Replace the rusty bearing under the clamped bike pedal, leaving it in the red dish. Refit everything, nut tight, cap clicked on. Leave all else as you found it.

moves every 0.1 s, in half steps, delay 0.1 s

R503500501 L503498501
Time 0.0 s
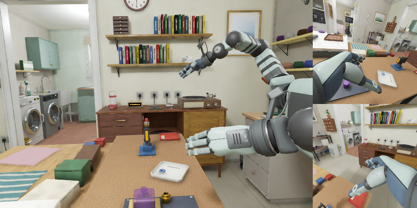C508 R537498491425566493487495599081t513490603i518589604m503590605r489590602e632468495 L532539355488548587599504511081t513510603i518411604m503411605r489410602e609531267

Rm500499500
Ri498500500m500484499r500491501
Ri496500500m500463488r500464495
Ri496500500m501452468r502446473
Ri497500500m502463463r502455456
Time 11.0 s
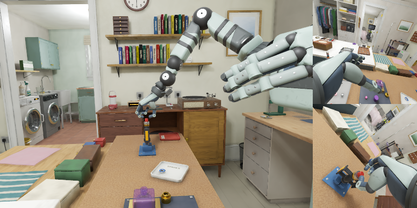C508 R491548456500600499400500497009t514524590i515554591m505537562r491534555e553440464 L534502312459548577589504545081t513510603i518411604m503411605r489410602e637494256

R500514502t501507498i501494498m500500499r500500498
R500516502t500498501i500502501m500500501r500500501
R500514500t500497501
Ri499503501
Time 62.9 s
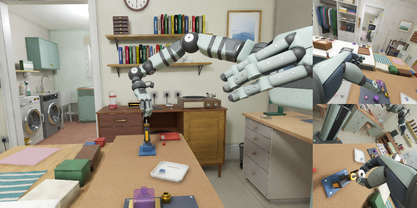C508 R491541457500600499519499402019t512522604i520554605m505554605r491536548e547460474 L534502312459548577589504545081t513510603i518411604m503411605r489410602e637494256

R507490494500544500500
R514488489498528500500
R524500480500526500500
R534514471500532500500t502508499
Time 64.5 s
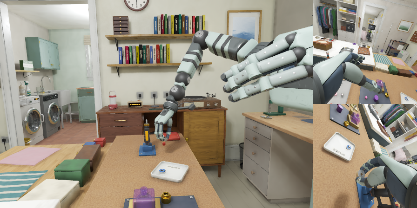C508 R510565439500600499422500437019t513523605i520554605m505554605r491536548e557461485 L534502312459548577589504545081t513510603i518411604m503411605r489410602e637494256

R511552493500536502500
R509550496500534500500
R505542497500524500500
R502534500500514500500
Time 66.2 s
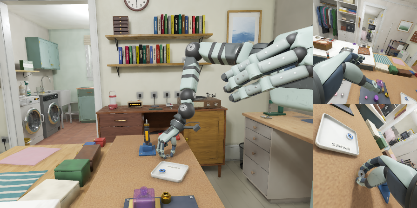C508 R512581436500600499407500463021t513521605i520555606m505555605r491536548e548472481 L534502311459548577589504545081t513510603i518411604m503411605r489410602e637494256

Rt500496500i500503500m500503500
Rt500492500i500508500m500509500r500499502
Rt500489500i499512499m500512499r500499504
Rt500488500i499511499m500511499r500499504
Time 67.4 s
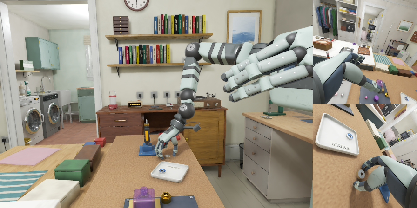C508 R512580437500600499407500463041t513513604i520566605m505566605r491534555e549471482 L534502312459548577589504545081t513510603i518411604m503411605r489410602e637494256

R497428507500512500500t500506500i500496500m500496500
R491412512500516500500t500497500i500500499m500501500r500500502e537434508
R480408519500518500500r500500503
R470412530500518500500i500502500m500502500
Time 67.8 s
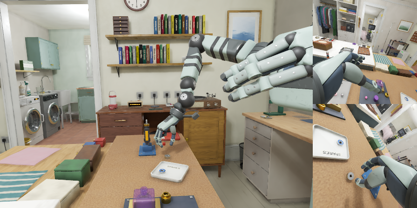C508 R510564439500600499404500472033t513518604i520563605m505563605r492534554e557457483 L534502312459548577589504545081t513510603i518411604m503411605r489410602e637494256

R460420538500518500500
R449430547500518500500
R444440552500518500500
R446460552500518500500
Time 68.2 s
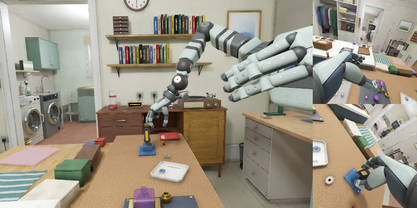C508 R500547447500600499401500486037t513515604i520564605m505565605r492534555e564447482 L534502311459548577589504545081t513510603i518411604m503411605r489410602e637494256

R451482544502514500500
R465510533502510500500
R482532519500508500500
R494548508
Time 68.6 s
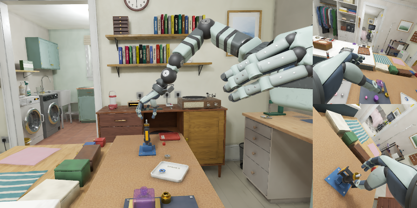C508 R491546456501600499400501496037t513515604i520564605m505565605r492534555e560449480 L534502312459548577589504545081t513510603i518411604m503411605r489410602e637494256

R500554502
R502544500e481532505
R502526500
R504512499
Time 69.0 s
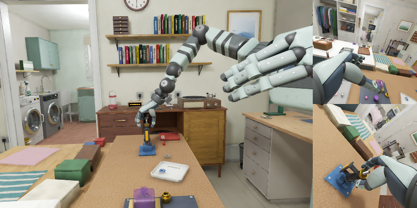C508 R490556456501600499400501497037t513515604i520564605m505565605r492534555e556455481 L534502312459548577589504545081t513510603i518411604m503411605r489410602e637494256

hold
hold
R502498501
hold
hold
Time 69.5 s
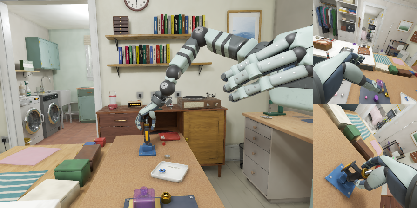C508 R490557456500600499400500497037t513515604i520564605m505565605r492534555e556455481 L534502312459548577589504545081t513510603i518411604m503411605r489410602e637494256

hold
hold
hold
R500498500
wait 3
Rt500504500i500497500m500497500
Rt500505500i500495500m500495500
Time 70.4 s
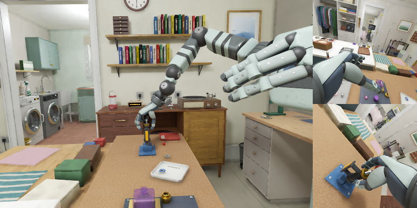C508 R490557456500600499400500497037t513515604i520564605m505564605r492534555e556455481 L534502312459548577589504545081t513510603i518411604m503411605r489410602e637494256

hold
Rt500504500i500495500m500495500
Rt500503500i500495500m500495500
Rt500503500m500495500
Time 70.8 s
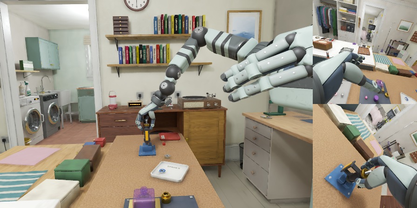C508 R490557456500600499400500497025t513520604i520558605m505558605r492534555e556455481 L534502312459548577589504545081t513510603i518411604m503411605r489410602e637494256

Rt500503500i500495500m500495500
Rt500503500i500495500m500495500
Rt500499500i500495500m500495500
Rm500495500
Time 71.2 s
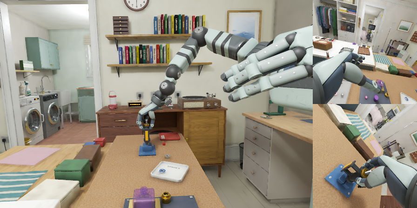C508 R490557456500600499400500497019t513521604i520553606m505552605r492534555e556455481 L534502312459548577589504545081t513510603i518411604m503411605r489410602e637494256

Rt500503499i500498499m500499499
Rt501513497i499496498m500497498r500500498
Rt502520495i499494498m499495497
Ri499493498m499494497r500500497
R502490500t501517495i499492498m499493497
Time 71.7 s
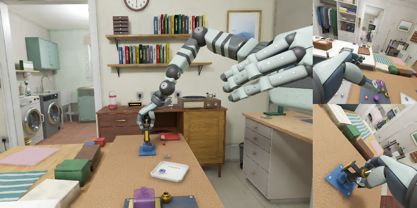C508 R490557456500600499400500497016t513523604i520552605m505551605r492534554e556455481 L534502312459548577589504545081t513510603i518411604m503411605r489410602e637494256

R500478500i499491497m500492497r500500498
R500460500t501517494i498489496r500500498
R500440500t501518494r500500498
R502432500t501519494r500500498
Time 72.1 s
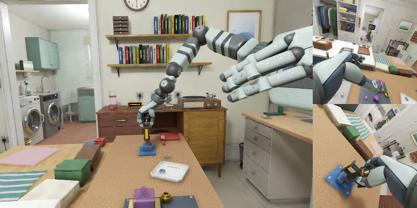C508 R490551456500600499400500497015t513523604i520552605m505550605r492534551e559450481 L534502312459548577589504545081t513510603i518411604m503411605r489410602e637494256

R502434500r500500498
R502436501
R502436501r500501498
R506444501
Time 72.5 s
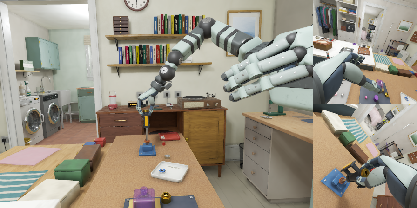C508 R490537456500600499400500497015t513524604i520552605m505551605r492534549e565443480 L534502312459548577589504545081t513510603i518411604m503411605r489410602e637494256

R513460501
R527486500
R547518499r500501499e522510524
R564548499e520524532
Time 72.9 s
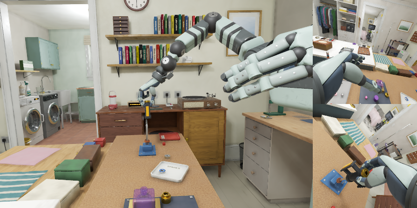C508 R494531456500600499400500497015t513524604i520552605m505551605r492535548e571441482 L534502311459548577589504545081t513510603i518411604m503411605r489410602e637494256

R570568500
R566582501
R558592501
R543594498
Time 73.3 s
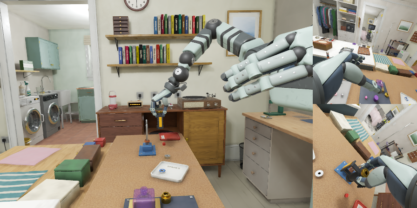C508 R508547456500600499400500497015t513524604i520552605m505551605r492536547e571450489 L534502312459548577589504545081t513510603i518411604m503411605r489410602e637494256

R528588497e478574528
R516570500
R509548502
R502530501
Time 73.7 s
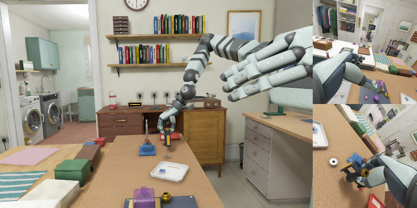C508 R513565456500600499400500497015t513524604i520552605m505551605r492536547e567463494 L534502312459548577589504545081t513510603i518411604m503411605r489410602e637494256

R502518500
R501510498
hold
hold
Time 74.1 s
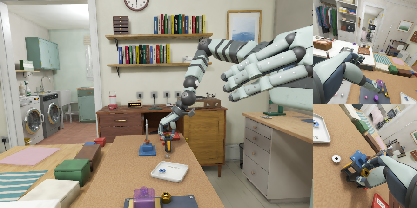C508 R513569456500600499400500497015t513524604i520552605m505551605r492536547e566466494 L534502312459548577589504545081t513510603i518411604m503411605r489410602e637494256

hold
Rt501514496i499493498m500494498
Rt500505499i500498499m500498499
Rt500499500i500501500m500501500
hold
Rt500499500i500501500m500501500
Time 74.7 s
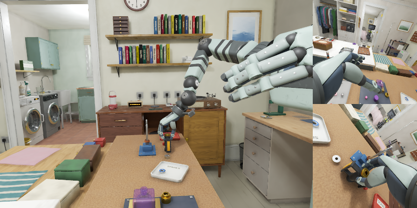C508 R513569456500600499400500497018t513522604i520553605m505552605r492536547e566466494 L534502312459548577589504545081t513510603i518411604m503411605r489410602e637494256

Rm500501500
Rt500497500i500503500m500503500
Rt500493500i499508500m500510500r500499502
Rt500491500i499512500m500512500r500498505
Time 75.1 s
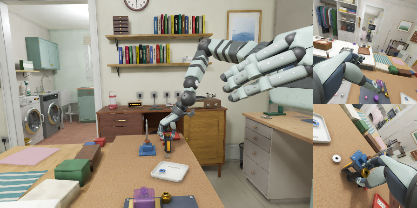C508 R513569456500600499400500497022t513520604i520555605m505554605r492536547e566466494 L534502312459548577589504545081t513510603i518411604m503411605r489410602e637494256

Rt500494500i500509500m500509500r500498506
Rt500498500i500504500r500499505
Rr500500504
hold
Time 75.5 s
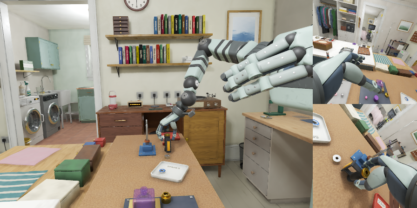C508 R513569456500600499400500497038t513514604i520565605m505564605r492534553e566466494 L534502312459548577589504545081t513510603i518411604m503411605r489410602e637494256

hold
R502494501
R502486500
R502472500
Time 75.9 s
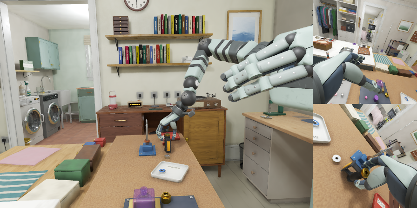C508 R513568456500600499400500497038t513514604i520565605m505564605r492534555e567465494 L534502312459548577589504545081t513510603i518411604m503411605r489410602e637494256

R500448502496500501500
R497428503488500501500
R481416505477500499500e535432483
R462414505469500499500e516424465
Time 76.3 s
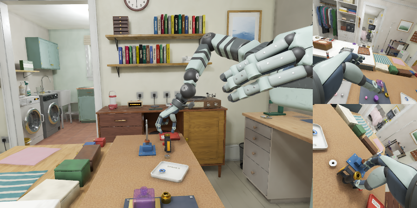C508 R512556456500600492400500497038t513514604i520565605m505564605r492534555e573454492 L534502312459548577589504545081t513510603i518411604m503411605r489410602e637494256

R442428506467500500500e493444463
R427446503469498499500
R426470501473498498500
R437488503475500500500
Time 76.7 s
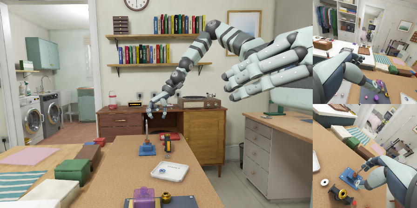C508 R498542456501595469400500496038t513514604i520565605m505564605r492534555e571449488 L534502311459548577589504545081t513510603i518411604m503411605r489410602e637494256

R458502504484500500500
R480508503490500500500
R494506499
hold
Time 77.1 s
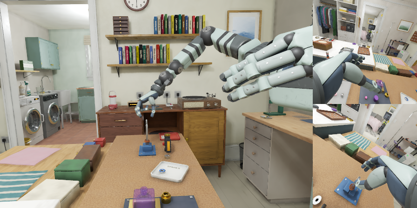C508 R490542456502591458400500496038t513514604i520565605m505564605r492534555e567454489 L534502312459548577589504545081t513510603i518411604m503411605r489410602e637494256

hold
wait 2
Rt500497501i500504501m500497499
Rt500490501i498512501m499483490
Rt500482500i495519500m499476476
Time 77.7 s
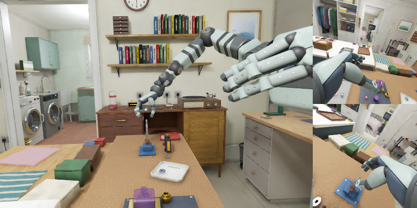C508 R490543456502591458400500496040t513512605i520567606m505563604r492534555e567454489 L534502312459548577589504545081t513510603i518411604m503411605r489410602e637494256

Rt500479498i494520498m500477464
Ri495513497m501488468
Rt500491498i498506498m500496484
Ri498502499m501498494
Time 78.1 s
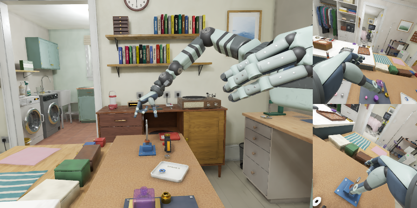C508 R490542456502591459400500496058t513492604i514587605m505537567r492534555e567454489 L534502312459548577589504545081t513510603i518411604m503411605r489410602e637494256

Ri499502499m500500497
hold
hold
hold
